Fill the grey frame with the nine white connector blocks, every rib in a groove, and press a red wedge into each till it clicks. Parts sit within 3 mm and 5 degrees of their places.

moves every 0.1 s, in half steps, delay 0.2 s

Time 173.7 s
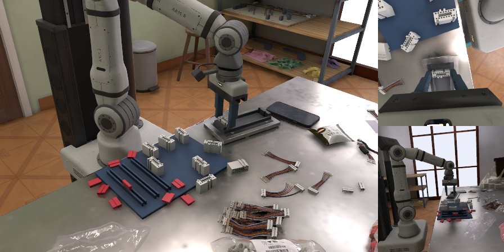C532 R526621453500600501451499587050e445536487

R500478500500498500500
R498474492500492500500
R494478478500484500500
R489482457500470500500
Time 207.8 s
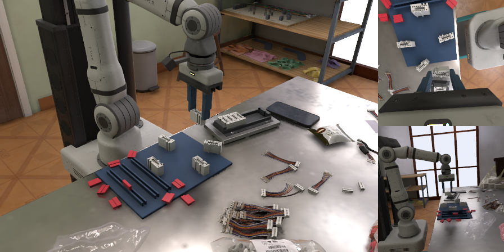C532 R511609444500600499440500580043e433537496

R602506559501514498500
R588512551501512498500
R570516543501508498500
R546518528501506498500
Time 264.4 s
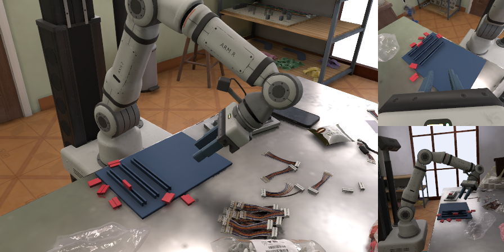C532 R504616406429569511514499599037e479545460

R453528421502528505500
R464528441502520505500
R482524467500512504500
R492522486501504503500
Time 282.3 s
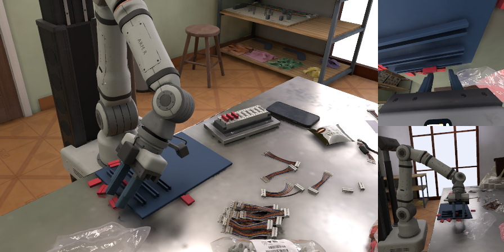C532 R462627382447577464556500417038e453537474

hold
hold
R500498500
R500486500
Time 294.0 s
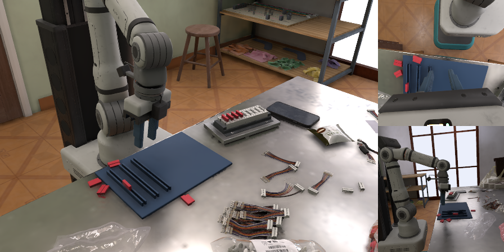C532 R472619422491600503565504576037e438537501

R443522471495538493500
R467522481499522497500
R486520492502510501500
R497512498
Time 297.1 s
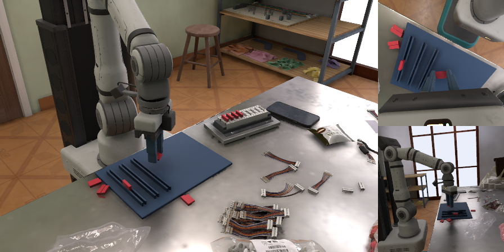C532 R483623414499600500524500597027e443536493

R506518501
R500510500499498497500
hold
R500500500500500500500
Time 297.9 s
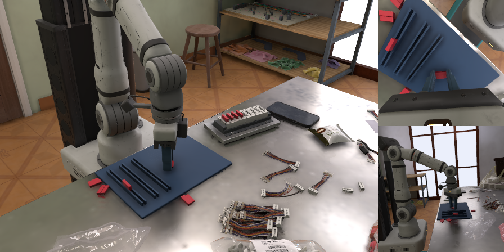C532 R489628414500600500507500600027e445536488

hold
R500498500
R500492500499500497500
R500484500499500493500
R500480500504500481500
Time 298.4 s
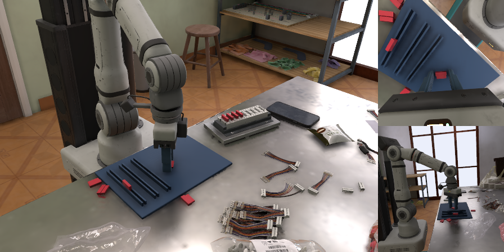C532 R489628414500600500507500600037e444536489

R500480500508498465500
R502484501508496449500
R502486501505498438500
R503490499498500435500
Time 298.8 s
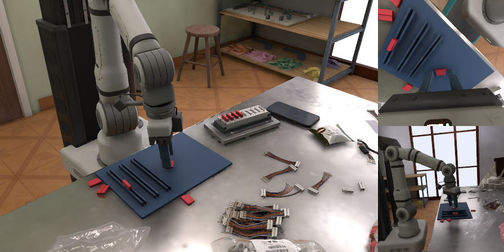C532 R489625414514599502506497600037e443536492

R503494499490504435500
R503500499490506449500
R501508498490506465500
R501514498495504481500
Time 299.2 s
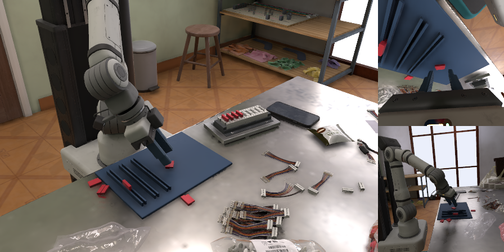C532 R489623414557582501504497600037e444536498

R499514502
hold
R500504500
hold
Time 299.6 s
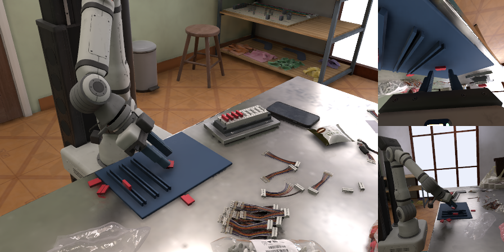C532 R489625414571571495507500600037e445536497

hold
hold
R503506499
R504514500500500500463
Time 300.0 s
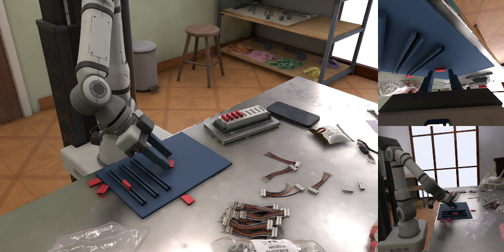C532 R489625414570571495507500600037e445536497

hold
hold
hold
hold
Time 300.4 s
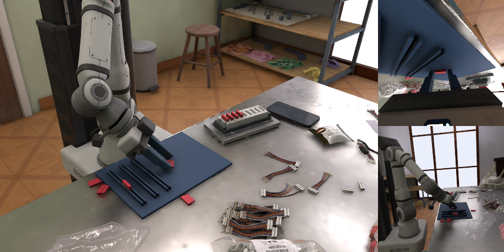C532 R490627414570571495507500600029e445536496

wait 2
R501492498
R503480499
R510470508501494503500
R519468520502486508500
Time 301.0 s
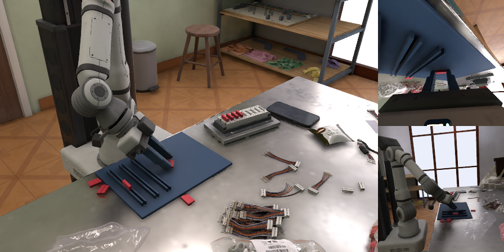C532 R490626414570571495507500600027e445536496

R537468537511472518500
R554466551520460530500
R568470563523450545500
R576472572519446556500
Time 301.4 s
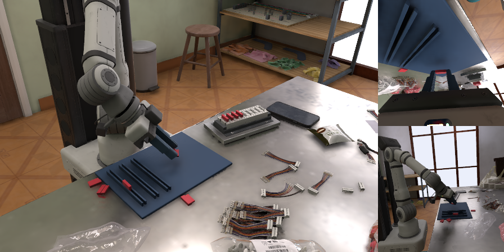C532 R494620418565576505496497600027e444536499

R576476572510450565500
R571480569500456566500
R571484569488462567500
R572488568475466566500
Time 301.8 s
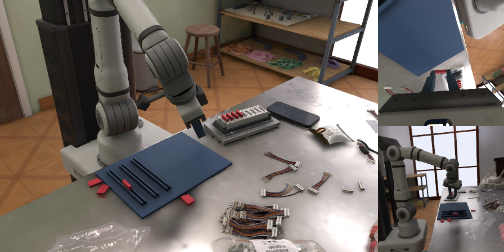C532 R510614432524591533466476591027e445536487

R574490569462470564500
R575492571448474560500
R569496569441480552500
R561502559441486540500
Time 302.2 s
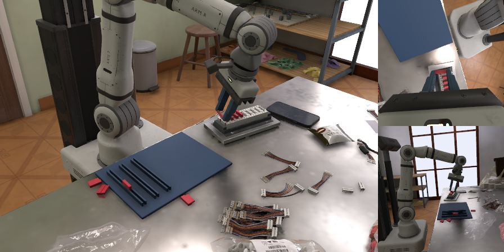C532 R525611446470594516457472586027e462537479

R546508544449490529500
R533516532463494521500
R517520519479496513500
R506522506
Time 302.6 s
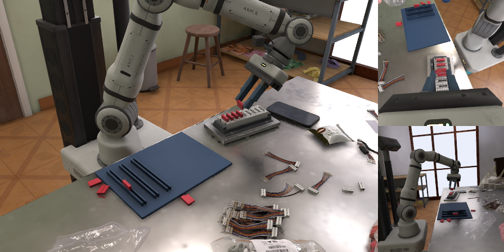C532 R539611459442577474453494588027e483543483

R500518500499500502500
hold
hold
hold
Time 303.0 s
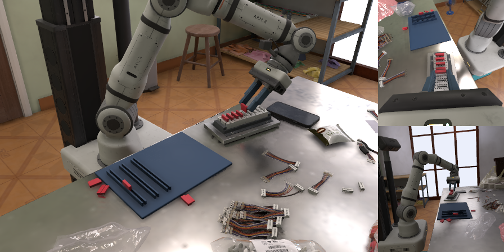C532 R541615461438570466452500588027e489546485

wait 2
R502504501500498500500
R502508501
R502510501500498500500
R500510500500498500510
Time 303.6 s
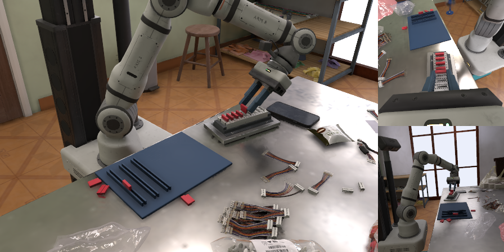C532 R541616461438570466451500587027e489546485

R499506502500500500507
hold
R500500500
R501498498
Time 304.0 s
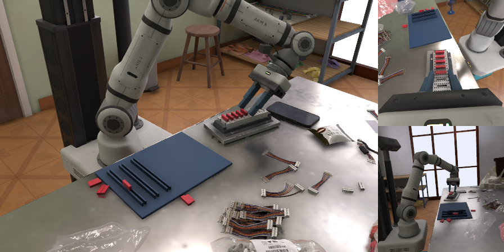C532 R541618461438570465451500587035e490546485

R500490500
R500482500
R498478495
R501480487
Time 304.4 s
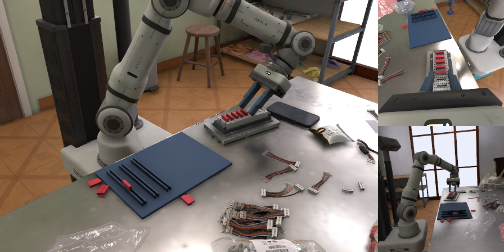C532 R541617461438570465451499587034e490546485

R499490477
R500502470
R500512479
R499518493
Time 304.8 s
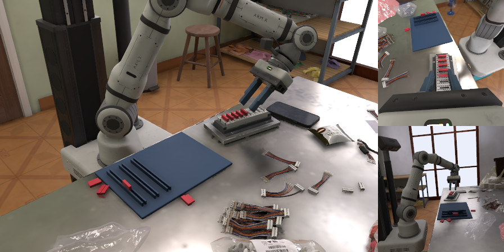C532 R541613459438570465451500587034e489545484

R500518500
R500518500
hold
R501516498
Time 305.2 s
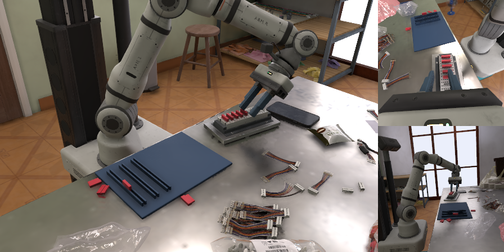C532 R541615456438570465451499587034e490546483

hold
hold
R501508498
R501500498
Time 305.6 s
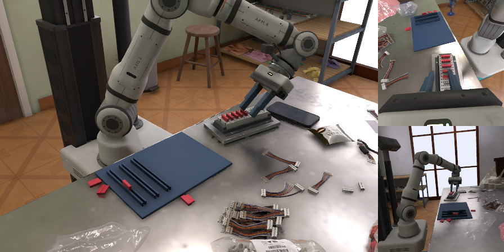C532 R541616456437570465451499587034e490546483

R498492499498500495500
R496486495499502493500
R489482482500508488500
R481486464501516482500
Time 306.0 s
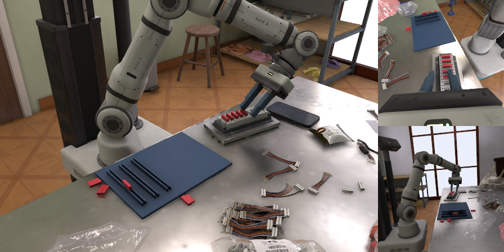C532 R541615456438570465451499587034e489546483

R468490443503528474500
R458498424504538468494
R449504410502548464500
R446508404499552465500
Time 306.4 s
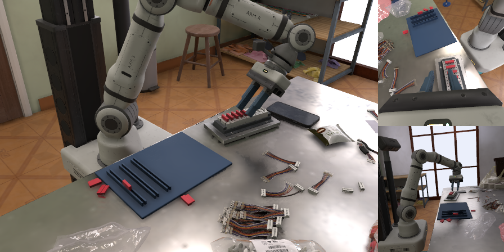C532 R537612449443578473462504592034e482542480

R444512400499556465500
R444514400496558466500
R444516400493560467500
R445518398492560468500
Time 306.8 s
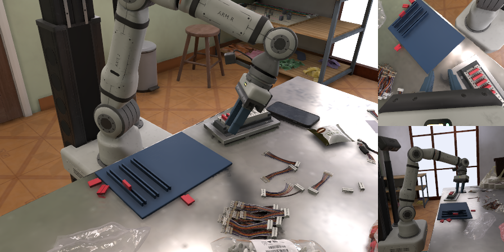C532 R525614429459591492501509600034e469539475

R443522397491560470500
R443524397491558472500
R446526404491554475500
R452528414492550477500
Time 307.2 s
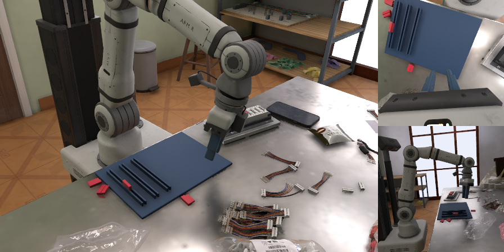C532 R513618407481598502547508588028e461538471

R463528431493540484500
R471526449496528491500
R486522472498516495500
R495518488
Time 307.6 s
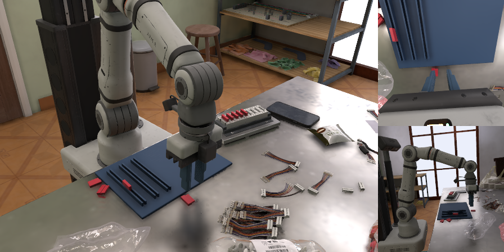C532 R502624389498600500576502565028e458539466

R499512497
hold
hold
R501500503502500501500
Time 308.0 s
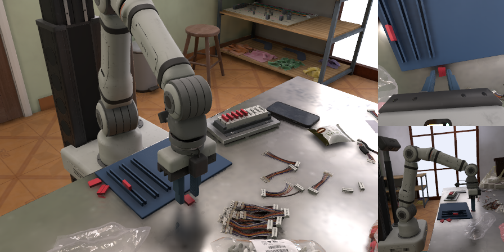C532 R500628385500600500580500559028e458539463

hold
R500500500500500500500
hold
hold
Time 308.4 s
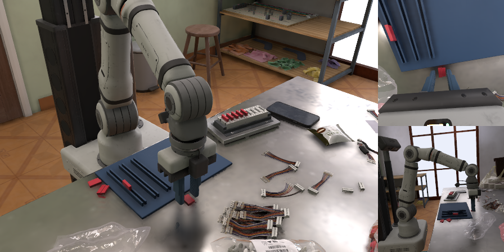C532 R500628385500600500580500559028e459539463

R502502501
R504506505
R503510504
R502510501
hold
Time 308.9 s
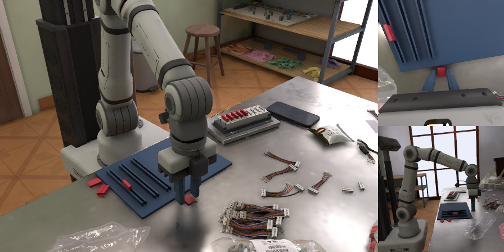C532 R500629385500600500580500559028e459539463

hold
R500498500500500500472
hold
hold
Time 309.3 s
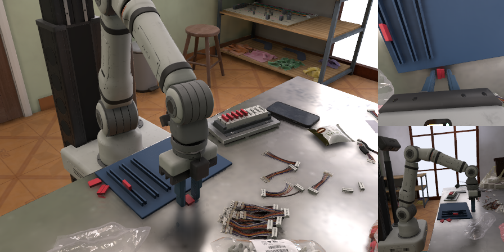C532 R501630386500600500580500559028e459540462

hold
hold
hold
hold
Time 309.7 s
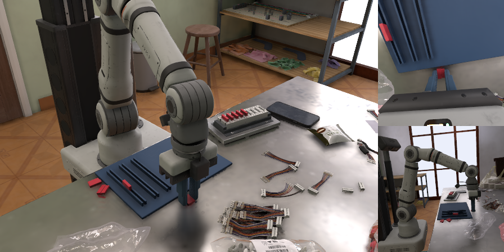C532 R501630386500600500580500559018e459540462

R499490502
R498478503
R496470519500498500500
R495472538500496500500
R491482566500492500500
R489496581500490500500
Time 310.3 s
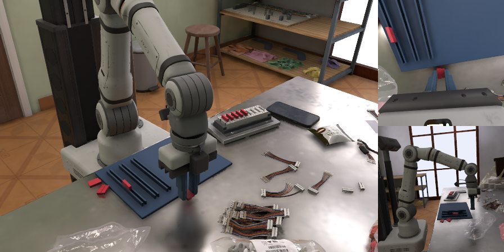C532 R500626387500600500580500560018e458539465

R490510572502490501500
R492520551503494499500
R497522526
R499516511500498500500
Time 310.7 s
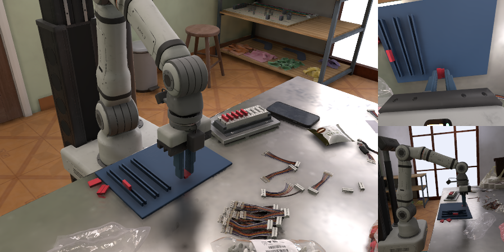C532 R498625402500600499576500565018e452536477

R500510500
hold
hold
R500500500500500500510
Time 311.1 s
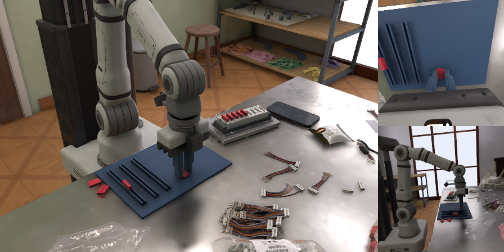C532 R498628405500600500575500566018e451536478

hold
hold
hold
hold
hold
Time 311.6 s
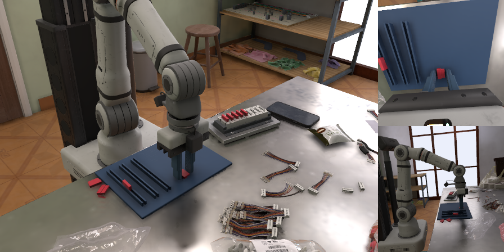C532 R498628405500600500575500566028e451536478

R500496500500500500509
R500488500499498497500
R500480500501488494500
R500476500505472491500
R499478497510456487500
